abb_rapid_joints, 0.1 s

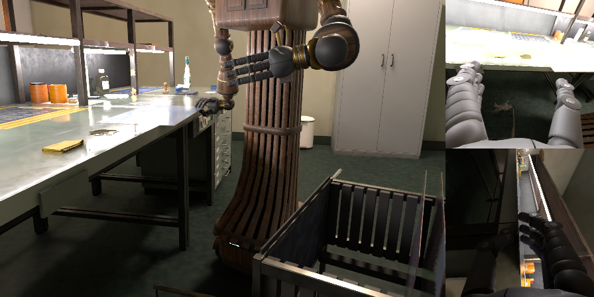R joints -38 10 21 10 106 11, -14 -371 802, 100 -7 0, 0 0 100, 0, tips 0 -10 145, 23 7 147, 0 7 147, -23 7 147. L joints 25 27 56 102 -88 -3, 614 276 1017, 26 -94 -22, -96 -28 6, 126, tips 0 76 145, 23 -74 147, 0 -74 147, -23 -74 147. Torso joints 902. Camera 1411 791 1045, -79 -56 -24, -58 81 1
T_ROB_R: MoveAbsJ [-37.8,9.9,21.1,10.2,105.6,10.5], vmax, fine, tool0;
T_ROB_R: g_MoveTo 0.0;
T_ROB_R: Set_thumb [0.0,-9.8,145.3];
T_ROB_R: Set_index [23.0,6.7,146.8];
T_ROB_R: Set_middle [0.0,6.7,146.8];
T_ROB_R: Set_ring [-23.0,6.6,146.8];
T_ROB_L: MoveAbsJ [24.5,26.6,55.6,101.8,-87.7,-3.0], vmax, fine, tool0;
T_ROB_L: g_MoveTo 126.1;
T_ROB_L: Set_thumb [0.0,75.8,144.9];
T_ROB_L: Set_index [23.0,-74.1,146.5];
T_ROB_L: Set_middle [0.0,-74.1,146.5];
T_ROB_L: Set_ring [-23.0,-74.1,146.5];
Set_torso [901.8];

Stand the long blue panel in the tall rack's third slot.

T_ROB_R: Set_thumb [0.0,12.2,132.3];
T_ROB_R: Set_index [23.0,-3.3,140.8];
T_ROB_R: Set_middle [0.0,-3.3,140.8];
T_ROB_R: Set_ring [-23.0,-3.4,140.8];
T_ROB_L: MoveAbsJ [24.5,26.6,55.7,101.8,-87.7,-3.0], vmax, fine, tool0;
